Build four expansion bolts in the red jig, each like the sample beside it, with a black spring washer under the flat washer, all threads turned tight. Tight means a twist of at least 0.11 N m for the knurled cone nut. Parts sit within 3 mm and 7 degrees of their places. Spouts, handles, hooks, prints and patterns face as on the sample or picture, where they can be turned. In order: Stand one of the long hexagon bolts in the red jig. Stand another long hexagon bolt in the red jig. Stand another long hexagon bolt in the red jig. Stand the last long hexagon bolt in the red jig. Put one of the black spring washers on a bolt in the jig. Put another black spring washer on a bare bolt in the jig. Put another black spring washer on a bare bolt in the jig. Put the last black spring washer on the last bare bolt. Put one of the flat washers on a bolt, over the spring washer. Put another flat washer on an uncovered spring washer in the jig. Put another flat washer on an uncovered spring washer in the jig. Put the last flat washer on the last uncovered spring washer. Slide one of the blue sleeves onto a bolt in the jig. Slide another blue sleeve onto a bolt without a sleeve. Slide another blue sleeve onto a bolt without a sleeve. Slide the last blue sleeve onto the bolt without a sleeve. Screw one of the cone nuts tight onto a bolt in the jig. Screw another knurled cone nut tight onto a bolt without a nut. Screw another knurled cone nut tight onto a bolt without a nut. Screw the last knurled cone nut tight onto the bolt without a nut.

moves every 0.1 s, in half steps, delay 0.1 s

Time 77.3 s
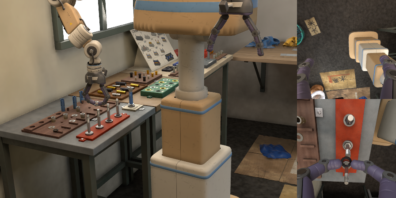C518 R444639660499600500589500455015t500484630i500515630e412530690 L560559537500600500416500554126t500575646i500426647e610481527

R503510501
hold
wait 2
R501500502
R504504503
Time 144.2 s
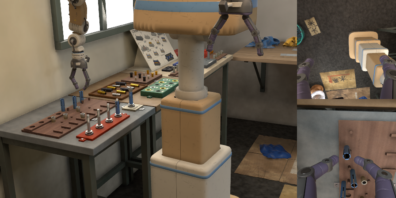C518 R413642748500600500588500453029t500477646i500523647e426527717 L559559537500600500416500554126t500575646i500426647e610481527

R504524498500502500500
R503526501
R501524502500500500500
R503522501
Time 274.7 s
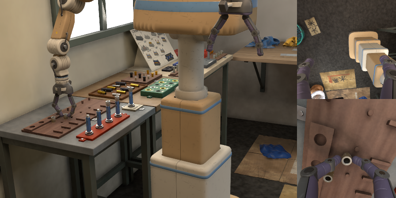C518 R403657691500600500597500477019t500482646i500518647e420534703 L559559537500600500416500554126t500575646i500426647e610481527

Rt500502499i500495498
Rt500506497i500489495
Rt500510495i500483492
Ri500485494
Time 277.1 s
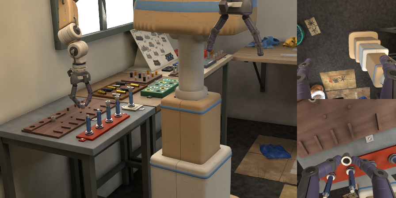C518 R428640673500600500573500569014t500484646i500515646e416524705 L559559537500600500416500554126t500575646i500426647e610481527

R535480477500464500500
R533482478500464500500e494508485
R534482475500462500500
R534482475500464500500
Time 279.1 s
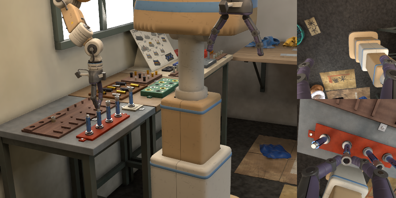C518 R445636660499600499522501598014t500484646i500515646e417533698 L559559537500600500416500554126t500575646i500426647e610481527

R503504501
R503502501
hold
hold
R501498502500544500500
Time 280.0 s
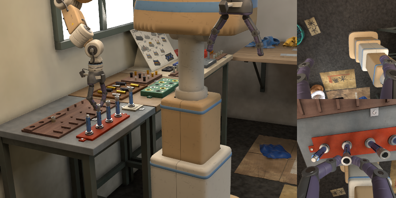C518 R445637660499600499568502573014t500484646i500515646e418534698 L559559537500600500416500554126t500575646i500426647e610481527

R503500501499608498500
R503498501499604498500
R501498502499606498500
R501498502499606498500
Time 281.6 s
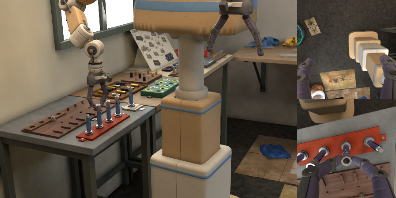C518 R445638660499600499426499433014t500484646i500515646e421537703 L559559537500600500416500554126t500575646i500426647e610481527

R501498502499600498500t500512495i500486495
R501498502500562500500
R502498499500522500500
hold
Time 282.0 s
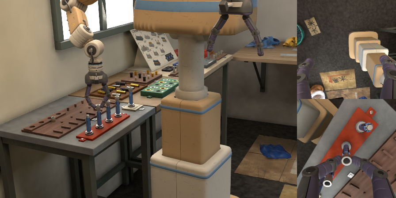C518 R445638660499600499400499492014t500485645i500516646e422538704 L559559537500600500416500554126t500575646i500426647e610481527

hold
Rt500508497i500488496
Rt500503499i500496499
Rt500499500i500501500
Rt500497500i500503500
Rt500496500i500504500
hold
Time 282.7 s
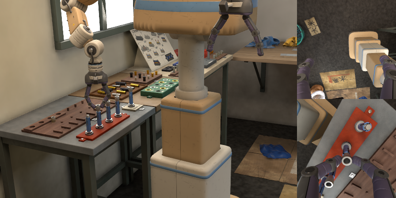C518 R445637660499600499400499494018t500483646i500518647e422538704 L559559537500600500416500554126t500575646i500426647e610481527

hold
Rt500499500
R502498504501492502500t500499500
R501498502501456502500
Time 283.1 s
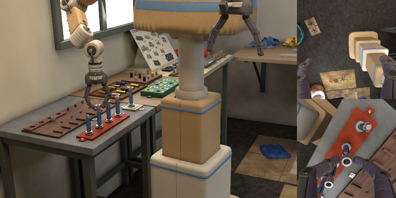C518 R445638660499600499400499493024t500480646i500521647e422538704 L559559537500600500416500554126t500575646i500426647e610481527

R503498501501418502500
R501498502501400502500
R501498502500396500500
R503498501500398500500e490492490
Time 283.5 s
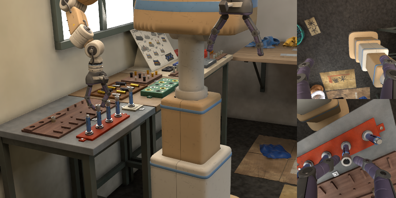C518 R445638660499600499422499437025t500479646i500521647e422538703 L559559537500600500416500554126t500575646i500426647e610481527

R503498501501398502500
R501496502501396502500
R501496502501396502500
R501498502501398502500
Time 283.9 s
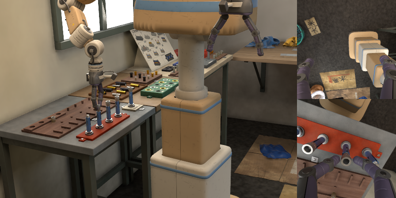C518 R445637660499600499489499401025t500479646i500521647e420536701 L559559537500600500416500554126t500575646i500426647e610481527

R503498501501398502500
R503498501501398502500
R503498501501398502500
R501498502501396502500
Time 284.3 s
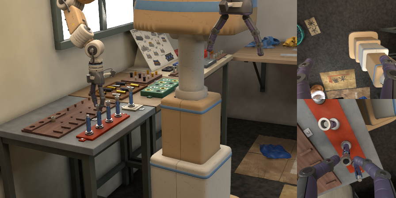C518 R445638660499600499562500422025t500479646i500521647e419536701 L559559537500600500416500554126t500575646i500426647e610481527

R501498502501398502500
R501498502503396501500
R503496501503398501500
R503496501501398502500
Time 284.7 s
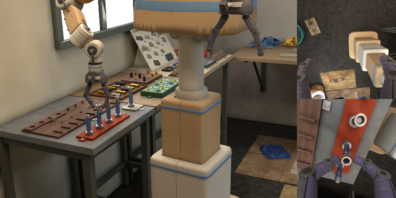C518 R445638660499600499599501487025t500479646i500521647e419535700 L559559537500600500416500554126t500575646i500426647e610481527

R501498502501396502500
R501498502501398502500
R504498503501396502500
R501498502501396502500
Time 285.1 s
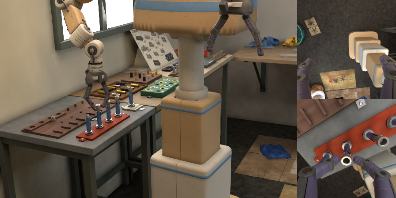C518 R445637660499600499579501561025t500479646i500521647e418535699 L559559537500600500416500554126t500575646i500426647e610481527

R501498502500398500500
R501496502500396500500
R501496502501398502500
R503498501501396502500
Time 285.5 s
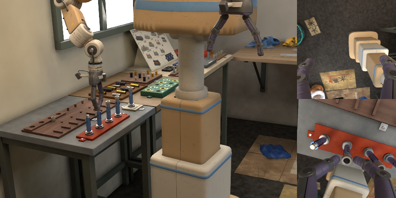C518 R445637660499600499514501599025t500479646i500521647e417534698 L559559537500600500416500554126t500575646i500426647e610481527

R503498501501396502500e494498489
R503498501501396502500
R501498502501396502500
R501498502501396502500
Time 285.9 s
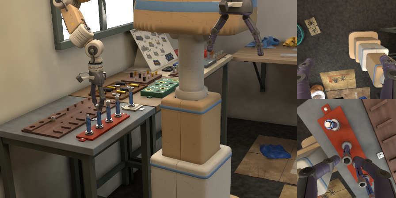C518 R445637660499600499440500580025t500479646i500521647e416533697 L559559537500600500416500554126t500575646i500426647e610481527

R501496502500404500500
R503496501500440500500
R503498501500480500500
hold
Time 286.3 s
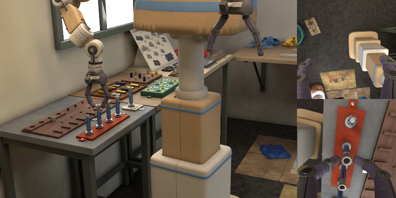C518 R445637660499600499407500536025t500479646i500521647e416533696 L559559537500600500416500554126t500575646i500426647e610481527

R501498502
Rt500504501i500494500
hold
Rt500505500i500494500
Rt500506500i500497500
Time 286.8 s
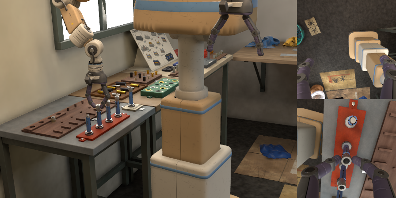C518 R445637660499600499407500536018t500482647i500517647e416533696 L559559537500600500416500554126t500575646i500426647e610481527

Rt500504498i500495498
Rt500506498i500490496
R503498501500506500500t500505497
R503498501500542500500t500506498i500489496
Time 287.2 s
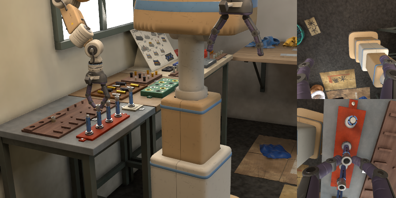C518 R445637660499600499407500536016t500484646i500516647e416533696 L559559537500600500416500554126t500575646i500426647e610481527

R501498502498582501500
R501498502497600499500
R503498501499602498500
R503498501499602498500
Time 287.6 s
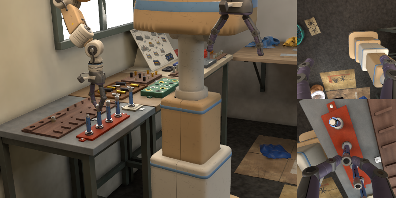C518 R445637660499600498444501583015t500484646i500516647e417533697 L559559537500600500416500554126t500575646i500426647e610481527

R503498501499602498500
R501498502500604500500
R501498502500602500500
R503498501499602498500
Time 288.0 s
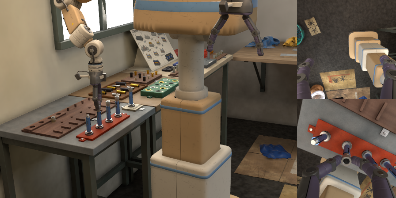C518 R445637660499600499518501598015t500484646i500515647e417534698 L559559537500600500416500554126t500575646i500426647e610481527

R503498501499604498500e499500498
R501498502500604500500
R500498500500602500500
R503498501497602499500
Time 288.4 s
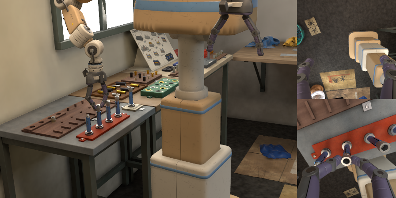C518 R445638660499600499582501558015t500484646i500515647e418534698 L559559537500600500416500554126t500575646i500426647e610481527

R503498501497604499500
R501498502499604498500
R501498502499602498500
R503498501499604498500
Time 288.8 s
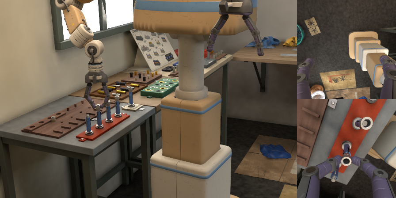C518 R445638660499600499599500483015t500484646i500515647e418535700 L559559537500600500416500554126t500575646i500426647e610481527

R503498501499604498500
R503498501500604500500
R503498501500602500500
R503496501499604498500
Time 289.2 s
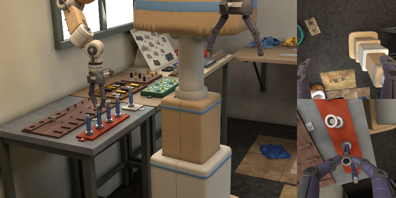C518 R445638660499600499558500419015t500484646i500515647e420536701 L559559537500600500416500554126t500575646i500426647e610481527

R501498502499604498500
R501498502497602499500e500500500
R503498501497604499500
R503498501499604498500
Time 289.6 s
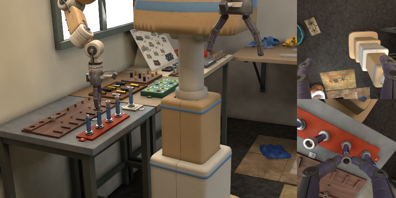C518 R445638660499600499484499401015t500484646i500515647e420536701 L559559537500600500416500554126t500575646i500426647e610481527

R503498501499602498500
R501498502499602498500
R501498502500604500500
R503498501498604501500
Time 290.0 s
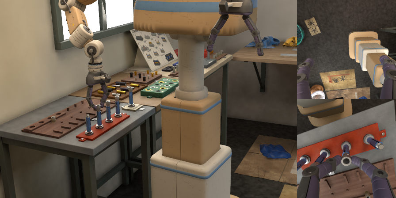C518 R445638660500600499420499441015t500484646i500515647e421537702 L559559537500600500416500554126t500575646i500426647e610481527

R503498501497596499500
R503496501499560498500
hold
R501498502500504500500
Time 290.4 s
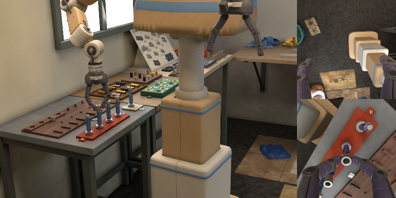C518 R445638660500600499400499492015t500484646i500515647e422538703 L559559537500600500416500554126t500575646i500426647e610481527

R501498502
Rt500505498i500493498
Rt500502499i500498499
Rt500499500i500501500
Rt500497500i500503500
Rt500495500i500505500
hold
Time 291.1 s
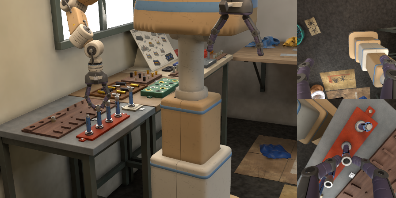C518 R445638660500600499400499493019t500482646i500517647e422538703 L559559537500600500416500554126t500575646i500426647e610481527

hold
Ri500501500
R503498501501492502500
R503498501501456502500
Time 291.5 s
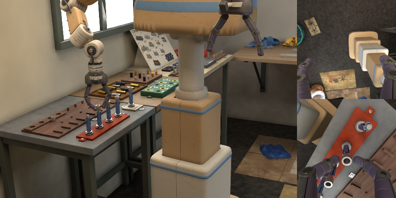C518 R445638660500600499400499493027t500478646i500521647e422538703 L559559537500600500416500554126t500575646i500426647e610481527

R501498502501418502500
R501498502501402502500
R501498502500398500500
R501496502500396500500
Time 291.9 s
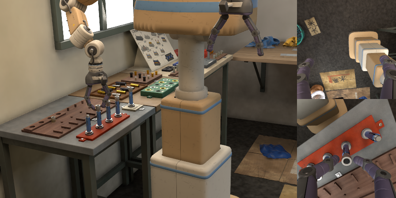C518 R445638660499600499416499445027t500478646i500521647e422538703 L559559537500600500416500554126t500575646i500426647e610481527

R501496502501396502500
R503498501501398502500e492494489
R503498501501398502500
R500498500501398502500
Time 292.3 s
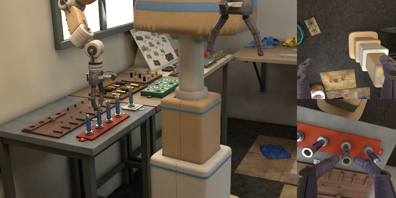C518 R445638660499600499480499402027t500478646i500521647e420536701 L559559537500600500416500554126t500575646i500426647e610481527

R501498502501396502500
R504498503501398502500
R503498501501396502500
R501498502501396502500
